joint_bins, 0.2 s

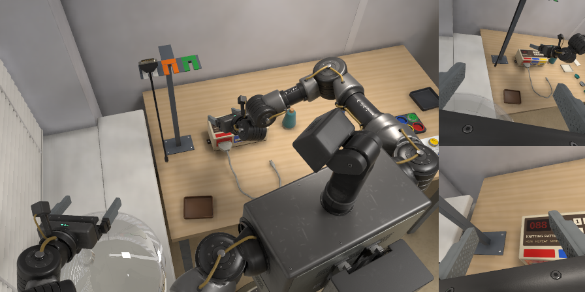R joints 85 11 -109 96 -48 -66 -18, 659 -44 994, 87 8 -49, 2 -99 -11, 88. L joints 95 122 -54 131 -49 41 -72, 308 460 1323, 72 -55 -43, -55 -83 14, 110. Torso joints 809. Base. Camera -200 396 2120, 53 -26 -81, -45 -89 0

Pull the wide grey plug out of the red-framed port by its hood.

98 115 147 109 86 107 153 204 128 128 127 128 128 128 128 255 128 128 128 128
